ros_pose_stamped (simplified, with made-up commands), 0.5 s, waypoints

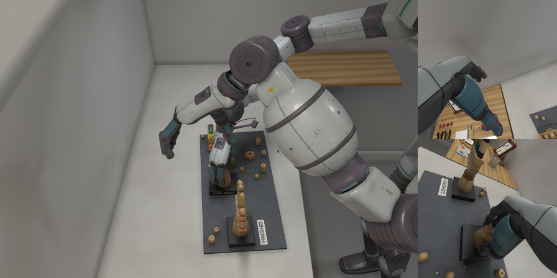R 713 -117 76, -1 1 -100, 57 82 0, 42, tips 22 25 153, 33 88 154, 9 87 154. L 805 204 570, 0 0 -100, -100 0 0, 119, tips 22 14 152, 30 -130 154, 6 -130 154. Base. Camera 841 861 1215, -6 -72 -69, -99 14 -5
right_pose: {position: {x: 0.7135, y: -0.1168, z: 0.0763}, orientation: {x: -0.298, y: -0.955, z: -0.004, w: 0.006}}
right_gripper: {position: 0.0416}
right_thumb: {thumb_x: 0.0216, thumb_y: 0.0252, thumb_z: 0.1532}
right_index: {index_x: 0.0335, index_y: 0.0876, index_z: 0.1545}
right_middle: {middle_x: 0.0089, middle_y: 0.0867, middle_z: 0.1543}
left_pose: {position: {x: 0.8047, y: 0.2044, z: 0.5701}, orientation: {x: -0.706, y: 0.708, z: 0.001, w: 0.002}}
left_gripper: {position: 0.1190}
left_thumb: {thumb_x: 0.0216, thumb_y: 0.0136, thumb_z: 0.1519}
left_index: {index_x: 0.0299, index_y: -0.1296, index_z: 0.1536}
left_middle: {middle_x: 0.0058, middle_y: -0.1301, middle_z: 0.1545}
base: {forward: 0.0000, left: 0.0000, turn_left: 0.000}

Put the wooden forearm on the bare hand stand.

right_pose: {position: {x: 0.7134, y: -0.1171, z: 0.0737}, orientation: {x: -0.298, y: -0.954, z: -0.004, w: 0.005}}
right_gripper: {position: 0.0269}
right_thumb: {thumb_x: 0.0234, thumb_y: 0.0512, thumb_z: 0.1471}
right_index: {index_x: 0.0318, index_y: 0.0739, index_z: 0.1514}
right_middle: {middle_x: 0.0086, middle_y: 0.0740, middle_z: 0.1503}
left_pose: {position: {x: 0.8044, y: 0.2045, z: 0.5706}, orientation: {x: -0.706, y: 0.708, z: 0.001, w: 0.002}}
base: {forward: -0.0001, left: 0.0000, turn_left: 0.000}
